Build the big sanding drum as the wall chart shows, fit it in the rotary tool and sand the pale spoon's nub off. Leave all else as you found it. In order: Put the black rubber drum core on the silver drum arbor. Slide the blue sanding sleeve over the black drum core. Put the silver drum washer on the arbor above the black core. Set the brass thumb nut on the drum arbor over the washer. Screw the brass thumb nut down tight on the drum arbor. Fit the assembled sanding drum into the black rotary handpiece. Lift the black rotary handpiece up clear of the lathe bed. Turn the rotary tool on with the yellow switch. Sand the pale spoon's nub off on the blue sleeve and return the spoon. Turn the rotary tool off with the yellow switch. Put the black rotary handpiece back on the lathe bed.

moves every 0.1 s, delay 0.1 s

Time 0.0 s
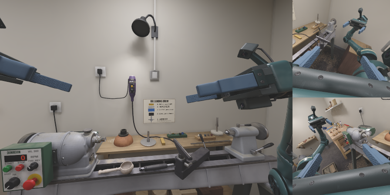C503 R522506306405521522526518595110e593567308 L453499297592531524529488405110e378552271 E489503

hold
R500498500 L500498500
R500494500e500493500 L500493500e500493500
R500487500e500487500 L500487500e500487500
R500481499e500481500 L500481500e500481500
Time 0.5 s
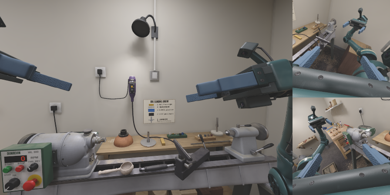C503 R522505306405521522526518595110e593566308 L453499297592531524529488405110e379551271 E489503

R500476500e500476501 L500477500e501477501
R500476500e499476501 L500476500e501477501
R500477500e500477500 L500477500e501478501
R500479500e500479500 L500479500e500479500
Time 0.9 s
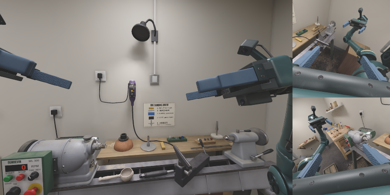C503 R522504306405521522526518595110e593565308 L453497297592531524529488405110e379550272 E489503

R500481500e500481500 L500481500e499481500
R500479500e500480500 L500479500e500479500
R500478500e500479500 L500478500e500478500
R500478500e500478500 L500478500e500478500
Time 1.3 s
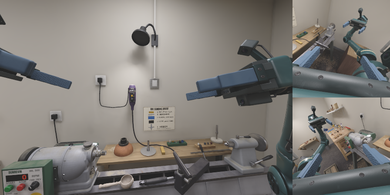C503 R522504306405521522526518595110e593565308 L453497297592531524529488405110e379550272 E489503

R500479500e500479500 L500479500e500479500
R500481500e501481500 L500481500e499480499
R500482500e501482499 L500482500e499482499
R500480500e500480500 L500480500e500480500
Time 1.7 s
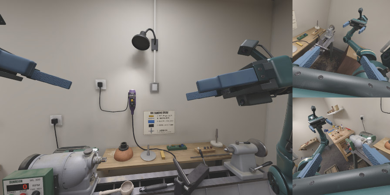C503 R522504306405521522526518595110e593565308 L453498298592531524529488405110e379551272 E489503

R500480500e500480500 L500480500e500480500
R500482500e500482500 L500482500e500482500
R500487500e501487499 L500487500e498486499
R500494500 L500494500
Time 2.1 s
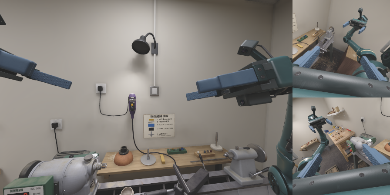C503 R522505306405521522526518595110e593566308 L453498297592531524529488405110e379551272 E489503

hold
hold
hold
R500499500
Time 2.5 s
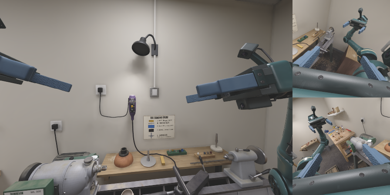C503 R522506306405521522526518595110e593567308 L453499297592531524529488405110e378552271 E489503

hold
L500499500 B502499497
B505497489
B510494479
B515491469
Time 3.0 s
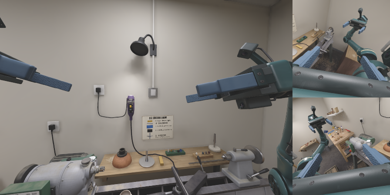C503 R522505306405521522526517595110e593566309 L453499297592531524529488405110e379552272 E489503

B519488459
B523485450
B526482443
B530480436
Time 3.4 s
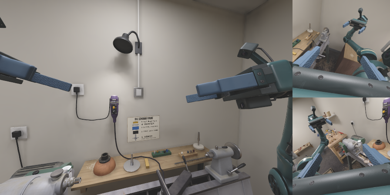C503 R522505306405521522526518595110e593566308 L453499297592531524529488405110e379552272 E489503

B532478430
B534477425
B535475422
B536475420
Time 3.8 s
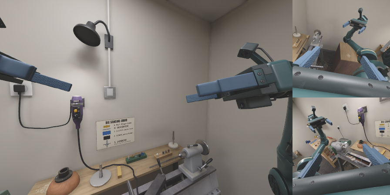C503 R522506306405521522526518595110e593566308 L453499298592531524529488405110e379552272 E489503

B537474419
B537475420
B536475422
B534476424
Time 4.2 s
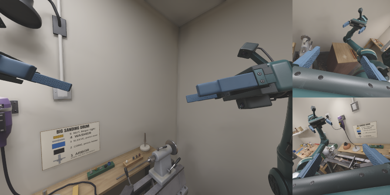C503 R522506306405521522526518595110e590566308 L453499298592531524529488405110e376552266 E489503

B532478428
B530480434
B527482441
B524484449
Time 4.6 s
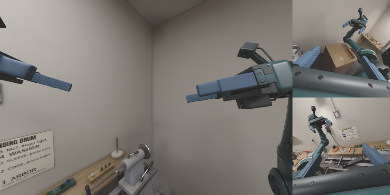C503 R522506306405521522526518595110e593566308 L453499297592531524529488405110e379552271 E489503

B520487457
B516490466
B511493475
B507496485
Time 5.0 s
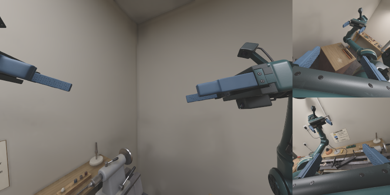C503 R522506306405521522526518595110e593566308 L453499297592531524529488405110e378552271 E489503

hold
hold
hold
hold
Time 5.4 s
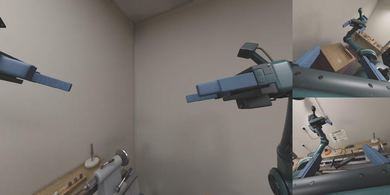C503 R522505306405521522526518595110e593566308 L453499297592531524529488405110e379552272 E489503

hold
hold
hold
hold
E512510
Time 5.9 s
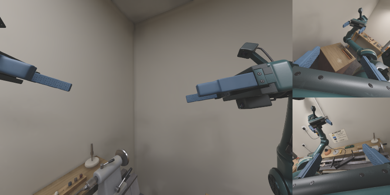C503 R522506306405521522526518595110e593566308 L453499297592531524529488405110e379552272 E489503

E538530
E570555
E592573
E596576
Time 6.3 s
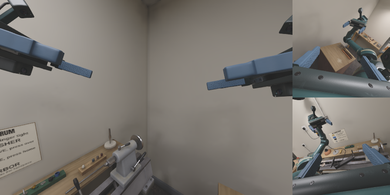C513 R539501296412521543547518587110e609562282 L470495304595531502506488401110e392548296 E503513

E577561
hold
hold
hold
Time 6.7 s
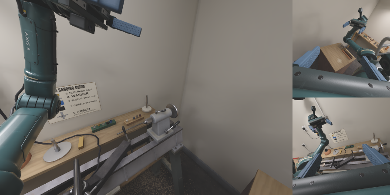C525 R556496282426521565568518571110e619557250 L491490308592531478481488403110e413543320 E518525

hold
hold
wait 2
L496508507500496501460
L491517515500492502460
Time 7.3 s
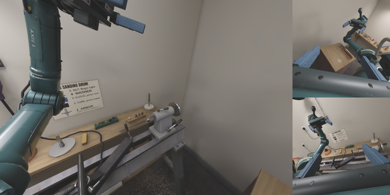C525 R556496282427521565568518571110e620557250 L492490308592531478480488403109e413543320 E518526

L485527525499486502460
L481535532499482503460
L479540535499480504460
L478541536499480504460
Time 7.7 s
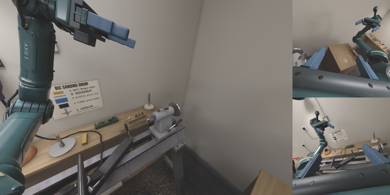C526 R556496282427521565568518571110e620557250 L485502319594535498503487401073e399552313 E518526

L477541537499479504460
L477541537499479504465
L477541536499479504500
L476541535499479505500
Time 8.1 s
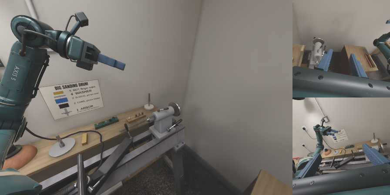C525 R556496282427521565568518571110e620557250 L476520335588540526534486407037e384558299 E518526

L475541535499479505500
L476541535499479504500
L476541536499479504500
L475541535499479504500
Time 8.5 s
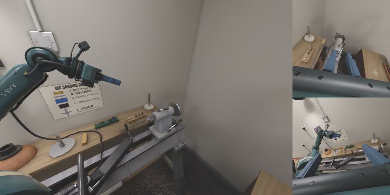C525 R556496282427521565568518571110e620557250 L466538351573546551562488422025e375555286 E518526

L474541535499479504500
L474541534499479504500
L475541534499479504500
L475541534499479504500
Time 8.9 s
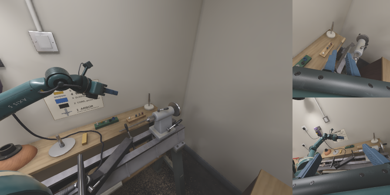C525 R556496282427521565568518571110e620557250 L455556366551550570583491445025e373554283 E518526

L474541534499479504500
L473540534499478504500
L474540533499478504500
L475541532498479504500
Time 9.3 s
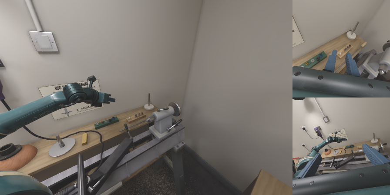C525 R556496282427521565568518571110e620557250 L444573381524554580596495474025e378564289 E518526

L476543529496482504500
L479546526494486504500
L483550521490491503500
L486552517486495501500
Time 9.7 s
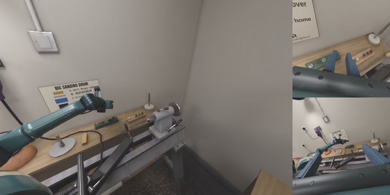C525 R556496282427521565568518571110e620557250 L435593393502561580600500498025e385575295 E518526

L489549513485497500500
L492543510487499500500
L495531506492500500500
L498519502496500500500
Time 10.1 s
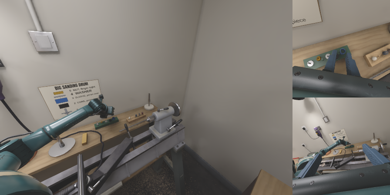C526 R556496282427521565568518571110e620557249 L430613399499575566600500501025e392580299 E518526

L499509500
hold
hold
hold
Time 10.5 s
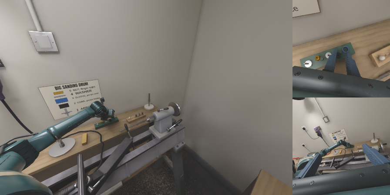C525 R556496282427521565568518571110e620557250 L430616399499577564600500501025e392581299 E518526

L498504504
L496510507
L496513506
L498512502
